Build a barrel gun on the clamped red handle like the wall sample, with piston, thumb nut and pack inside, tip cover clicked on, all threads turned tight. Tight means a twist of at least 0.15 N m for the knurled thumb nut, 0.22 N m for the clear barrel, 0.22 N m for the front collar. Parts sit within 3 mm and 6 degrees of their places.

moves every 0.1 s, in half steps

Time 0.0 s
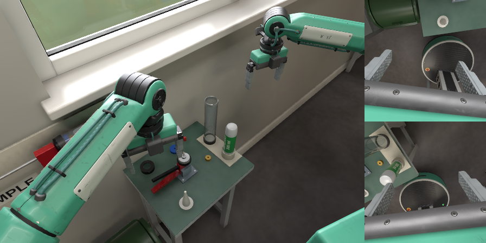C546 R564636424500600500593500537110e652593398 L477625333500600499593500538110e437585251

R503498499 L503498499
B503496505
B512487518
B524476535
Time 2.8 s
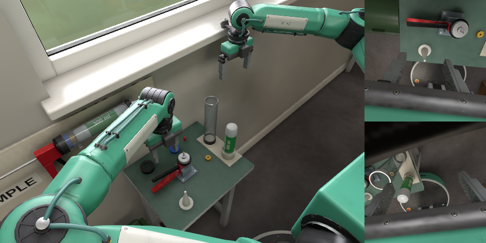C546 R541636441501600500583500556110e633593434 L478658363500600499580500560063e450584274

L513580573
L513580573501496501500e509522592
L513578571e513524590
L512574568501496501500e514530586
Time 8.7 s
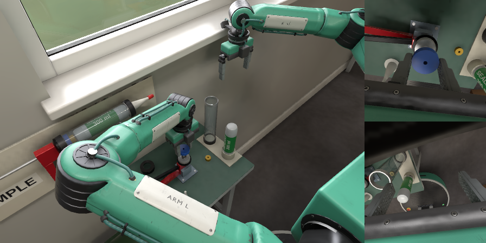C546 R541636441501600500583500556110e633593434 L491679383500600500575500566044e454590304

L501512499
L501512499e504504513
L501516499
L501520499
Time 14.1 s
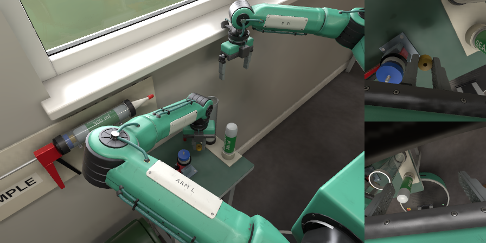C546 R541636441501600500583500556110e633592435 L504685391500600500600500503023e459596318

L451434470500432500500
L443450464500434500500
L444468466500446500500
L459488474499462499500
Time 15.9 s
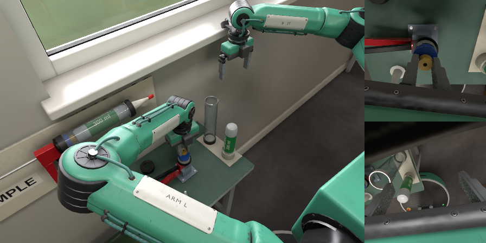C546 R541636441501600500583500556110e633592435 L491682383500600500586500551023e454593305

L501508499
hold
hold
hold
L501500499500548500500
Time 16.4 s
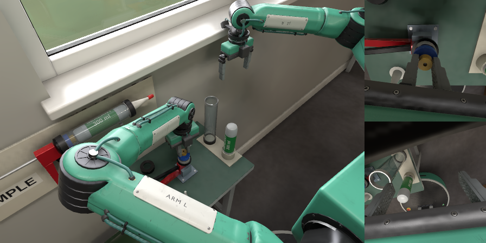C546 R541636441501600500583500556110e633592435 L491683383500600500586500551023e454593305

L501500499500598500500e496510499
L503500497501618501500
L503500497501620501500e496514499
L503500497500620500500
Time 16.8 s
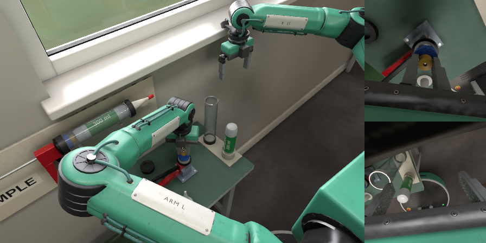C546 R541636441501600500583500556110e633592435 L491683383500600500597500476023e453595304

L503500497499618501500e497516503
L503500497501618501500
L503500497501620501500e497512500
L503500497501620501500
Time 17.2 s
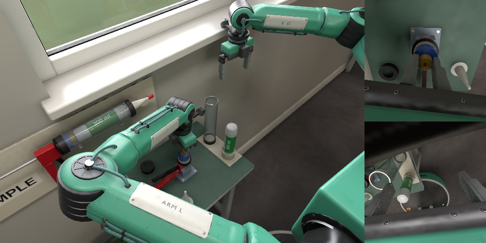C546 R541636441501600500583500556110e633592435 L491683383500600500544500410023e452598304

L503500497500620503500e500510506
L503500497501618501500
L503500497501620501500e499510501
L503500497501620501500
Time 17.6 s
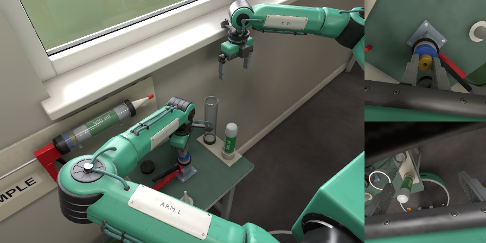C546 R541636441501600500583500556110e633592435 L491683383500600500459500409023e451600303

L503500497501620501500e499510501
L503500497500618500500
L503500497500618500500e499512501
L503500497500620500500
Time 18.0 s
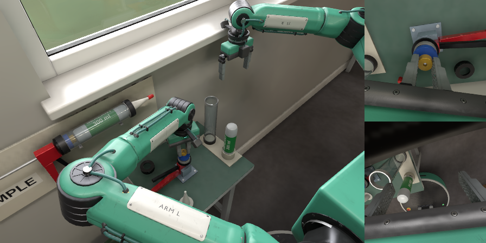C546 R541636441501600500583500556110e633592435 L491683383500600500404500473023e451602303

L503500497500612500500e500508503
L503500497500570500500
L503500497500526500500
hold
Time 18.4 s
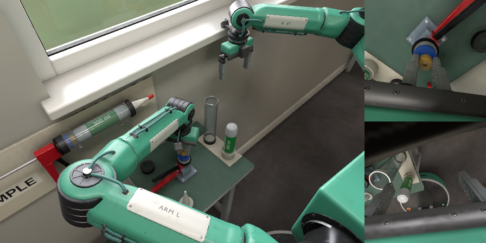C546 R541636441501600500583500556110e633592435 L491683383500600500404500526023e451603303

hold
L503502497500500500513
hold
hold
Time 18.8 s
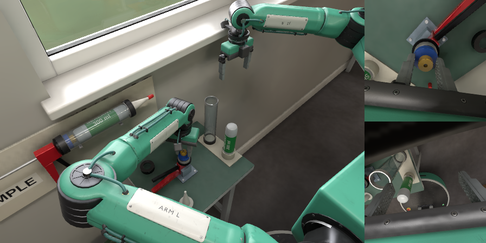C546 R541636441501600500583500556110e633592435 L491683382500600500404500527036e451603303

hold
L501496499501490501500
L501496499500450500500
L500498500500406500500e503494506
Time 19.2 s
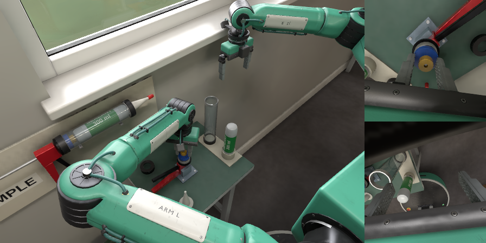C546 R541636441501600500583500556110e633592435 L491683382500600500401500512036e451603302

L501498501500384500500
L503498503500380500500e503492506
L503498500499378499500
L501498499500378500500e503494506
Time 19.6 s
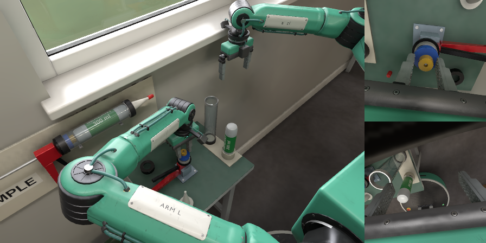C546 R541636441501600500583500556110e633592435 L491683383500600500427500432036e451601303

L501498499500380500500e504490507
L501498499500380500500
L501498499500380500500e503490503
L501498499501380499500
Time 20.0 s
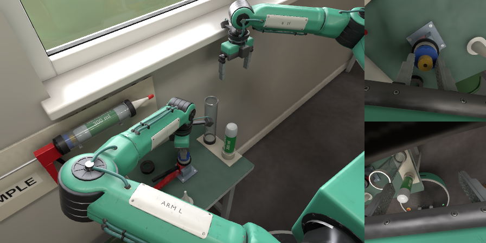C546 R541636441501600500583500556110e633592435 L491683383500600500507500400036e452599304

L501498499501380499500e503492503
L500498497499378499500
L501498499499378499500e506490508
L500498500499378499500
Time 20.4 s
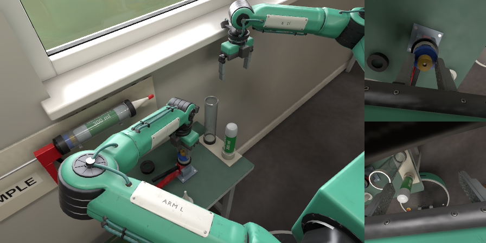C546 R541636441501600500583500556110e633592435 L491683383500600500582500442036e452597304

L501498499500380500500e506490508
L501498499500380500500
L503498500501380499500e507488510
L501498499501378499500
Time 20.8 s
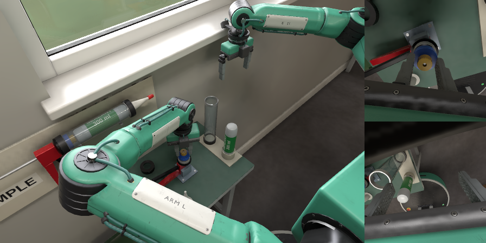C546 R541636441501600500583500556110e633592435 L491683383500600500596500527036e453594305

L501498499500380500500e506486506
L501498499499380499500
L501498499499378499500e507484507
L501498499501378499500
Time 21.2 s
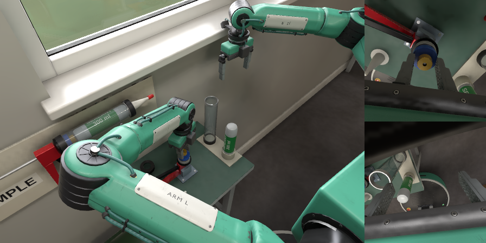C546 R541636441501600500583500556110e633592435 L491683383500600499539501592036e455591306

L501498499500380500500e509484508
L501498499500380500500
L503498500500380500500e510482510
L501498499501388499500
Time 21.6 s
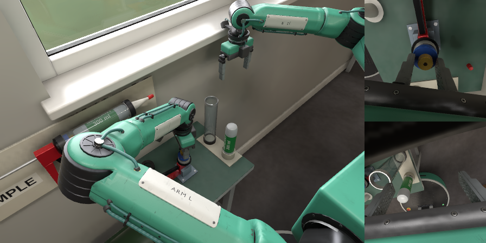C546 R541636441501600500583500556110e633592435 L491683383500600500454500589036e456587307

L501498499501428499500
L501498499500472500500
L501498499
hold
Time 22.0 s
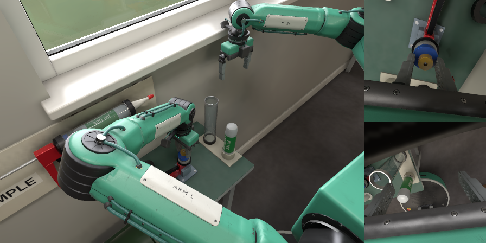C546 R541636441501600500583500556110e633592435 L491683383500600500428500569036e457586307

hold
hold
L501498499500500500481
hold
hold
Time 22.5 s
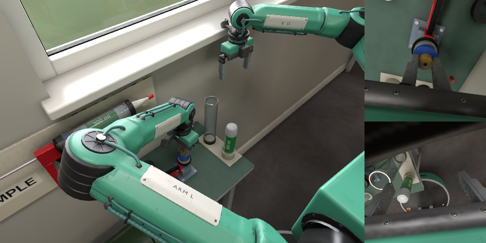C546 R541636441501600500583500556110e633592435 L491683383500600500428500569023e457586307

hold
L501498499500528500500e500504503
L501498499500574500490
L501498499500608500500e491520497
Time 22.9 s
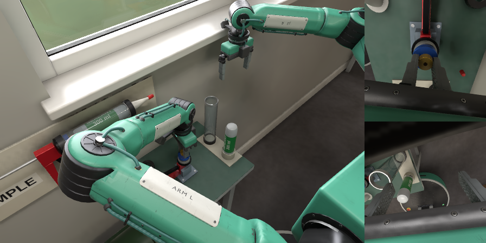C546 R541636441501600500583500556110e633592435 L491683383500600500456500590023e456587307

L501498499500618500500
L501498499501620501500e493520499
L501498499501622501500
L500498500501620501500e494518500
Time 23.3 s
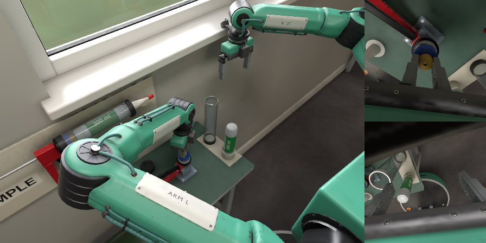C546 R541636441501600500583500556110e633592435 L491683383500600500542500591023e455591306

L500498500501620501500
L500498500501620501500e496516501
L501498501501622501500
L501500501501622501500e497516503
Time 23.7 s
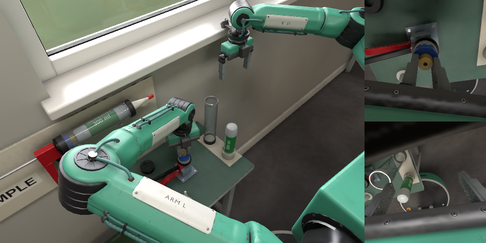C546 R541636441501600500583500556110e633592435 L491683383500600499597500525023e453594305

L501500501501620501500
L501500501501620501500e496514499
L503500500501620501500
L504500501501622501500e497510500
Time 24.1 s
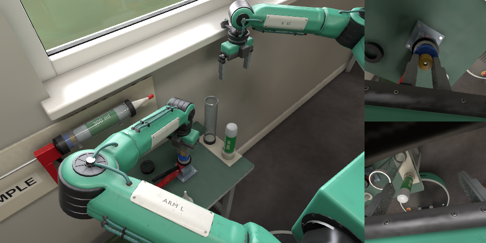C546 R541636441501600500583500556110e633592435 L490683383500600499581500441023e452597304

L504500501501622501500
L504500501501620501500e499514504
L504500501501620501500
L506500500503622500500e499512501
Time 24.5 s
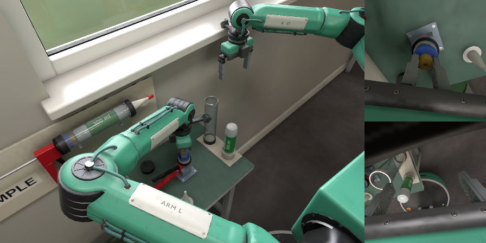C546 R541636441501600500583500556110e633592435 L490683383500600499505499400023e452599304

L506500500501622499500
L504500499500620500500e497512500
L504500499501620501500
L504500499501622501500e499510501
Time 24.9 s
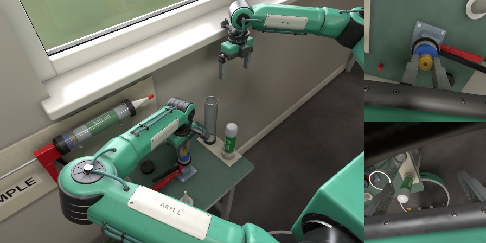C546 R541636441501600500583500556110e633592435 L490683383499600500425500433023e451601303

L504500499500622500500
L504500499500620500500e499510501
L504500499500620500500
L503500497500594500500e500506503
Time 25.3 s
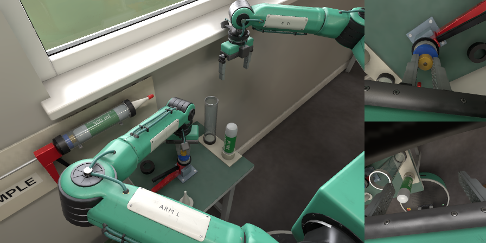C546 R541636441501600500583500556110e633592435 L491683383500600500401500514023e451603303

L503500497500548500500
hold
hold
L503500497500500500513
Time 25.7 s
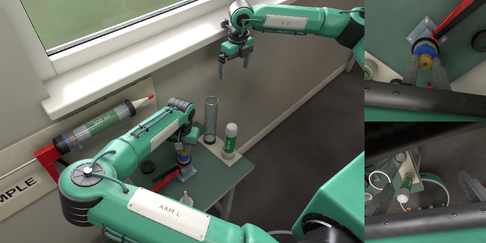C546 R541636441501600500583500556110e633592435 L491683383500600500403500526023e451603303

hold
hold
hold
L501498499500490500500
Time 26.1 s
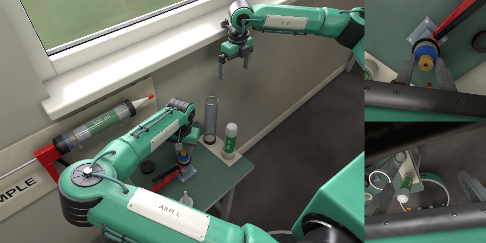C546 R541636441501600500583500556110e633592435 L491684383500600500403500525036e451603303

L501498499500450500500
L501498499500406500500e503496506
L500498500500384500500
L500496500500380500500e504492507
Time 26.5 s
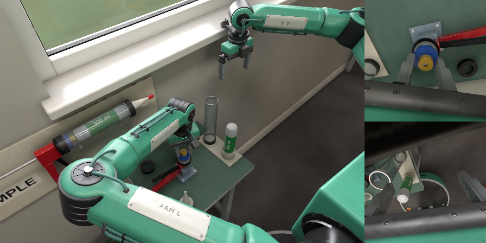C546 R541636441501600500583500556110e633592435 L491684383500600500409500459036e451602303

L501498499500380500500
L501498499500380500500e504492507
L501498499500378500500
L501498499500378500500e504492507
